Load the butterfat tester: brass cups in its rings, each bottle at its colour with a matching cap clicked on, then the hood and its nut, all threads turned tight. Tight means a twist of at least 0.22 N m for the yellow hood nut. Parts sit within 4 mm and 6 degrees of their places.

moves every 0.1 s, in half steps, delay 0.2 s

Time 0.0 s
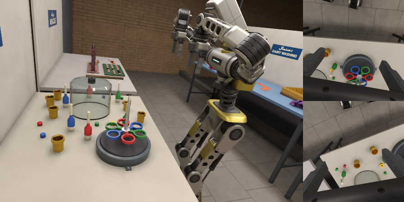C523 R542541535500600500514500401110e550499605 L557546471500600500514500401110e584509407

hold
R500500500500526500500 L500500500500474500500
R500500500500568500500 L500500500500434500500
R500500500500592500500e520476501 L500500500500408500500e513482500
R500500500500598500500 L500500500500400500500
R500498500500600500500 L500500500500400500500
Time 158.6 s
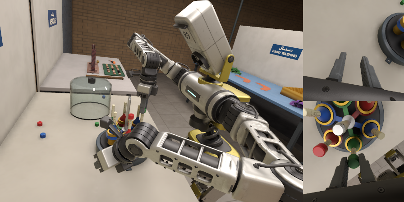C523 R505592431500600500523500597022e485530500 L479603361453577544569500572030e572560312

hold
hold
hold
hold
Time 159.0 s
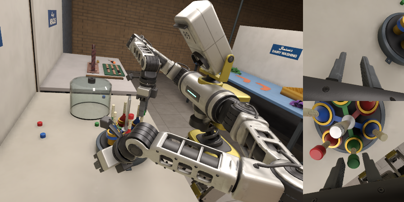C523 R505593431500600500523500597036e485531500 L479603361453577544569500572030e572560312

hold
hold
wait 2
R500484500
R499468502
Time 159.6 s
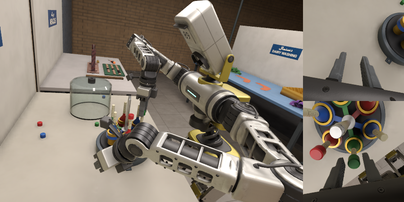C523 R505593431500600500523500597036e485531500 L479603361453577544569500572030e572560312

R496462513
R489468528
R479484556
R469500581
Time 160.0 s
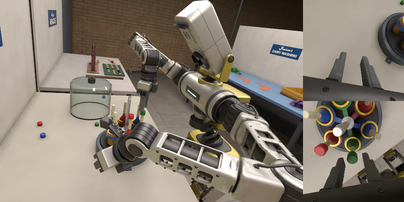C523 R504586434500600500523500597036e487529504 L479603361453577544569500572030e572560312

R464512596
R462518599501500498500e531538609
R464522600e541540603
R464524600
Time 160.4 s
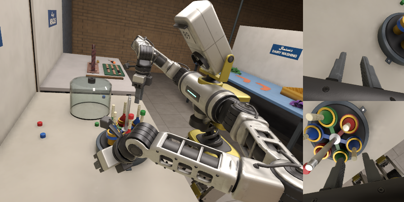C523 R496588453501600499523500597036e491536526 L479603361453577544569500572030e572560312

R465526599
R465526599
R465526599
R464526600500502500506
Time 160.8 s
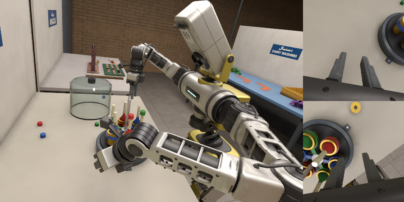C523 R489593475501600500523500597036e503547546 L479603361453577544569500572030e572560312

R464526600
R465526599502502501500
R465526599502504501500
R464526600
